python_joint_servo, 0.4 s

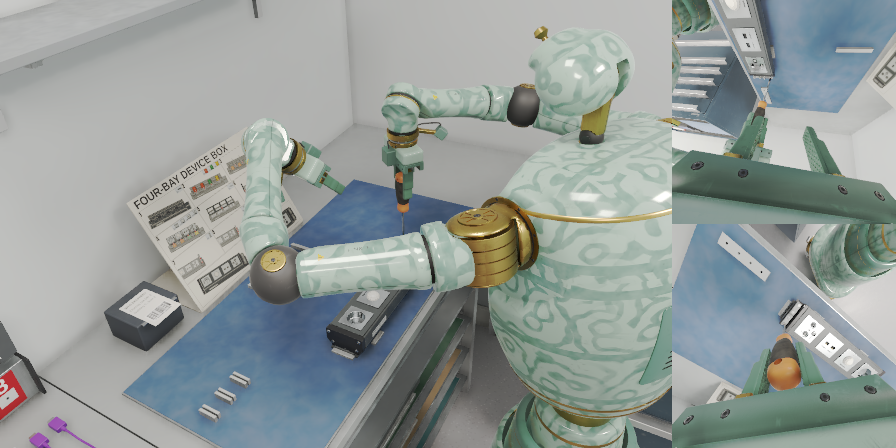R joints 100 -4 -79 74 -138 126 136, 483 75 213, 1 -1 -100, -97 24 -1, 33. L joints 87 63 -58 97 147 -97 -16, 512 254 285, 12 -67 -73, 98 17 0, 55. Torso joints 282. Base. Camera -416 778 904, 72 -41 -56, -54 -84 -8
right.servo_j([1.746, -0.064, -1.372, 1.291, -2.415, 2.208, 2.376])
right.gripper.move(0.033)
left.servo_j([1.511, 1.107, -1.014, 1.697, 2.565, -1.691, -0.275])
left.gripper.move(0.055)
torso.move(0.282)
base.move(0.000, 0.000, 0.000)

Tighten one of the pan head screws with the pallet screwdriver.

right.servo_j([1.807, -0.062, -1.434, 1.275, -2.287, 2.134, 1.898])
right.gripper.move(0.000)
